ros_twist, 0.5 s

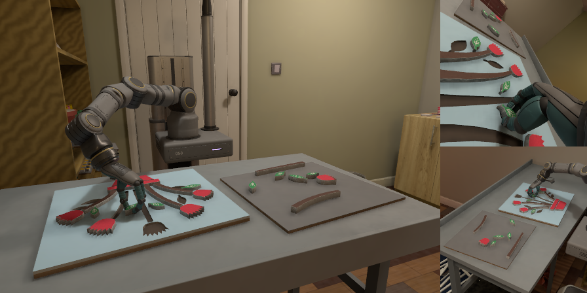R 559 -236 29, 0 0 -100, 64 77 0, 17, tips 12 24 104, 18 53 105, 3 54 105. Base. Camera 1211 -233 329, -92 32 -24, 33 94 -2

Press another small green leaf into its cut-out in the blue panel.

twist: {linear: {x: -0.012, y: -0.012, z: 0.030}, angular: {x: 0.00, y: 0.00, z: 0.00}}
gripper: {position: 0.022}
thumb: {thumb_x: 0.000, thumb_y: -0.003, thumb_z: 0.000}
index: {index_x: 0.000, index_y: 0.005, index_z: 0.000}
middle: {middle_x: 0.000, middle_y: 0.004, middle_z: 0.000}
cmd_vel: {linear: {x: 0.000, y: 0.000}, angular: {z: 0.000}}
